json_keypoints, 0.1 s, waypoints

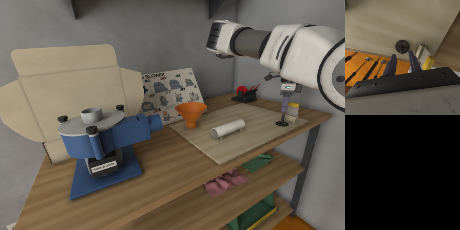R 558 -416 87, 0 1 -100, 44 -90 -1, 32. Base. Camera 186 326 362, 84 -40 -36, -46 -88 -9
{"arm": {"points": [558.1, -417.1, 207.2, 546.4, -392.5, 87.5, 569.2, -439.3, 86.9]}, "base": [0.0, 0.0, 0.000]}

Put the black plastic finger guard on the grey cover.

{"arm": {"points": [557.3, -415.5, 179.6, 546.0, -391.5, 59.7, 568.5, -438.5, 59.5]}, "base": [0.5, 0.4, 0.000]}
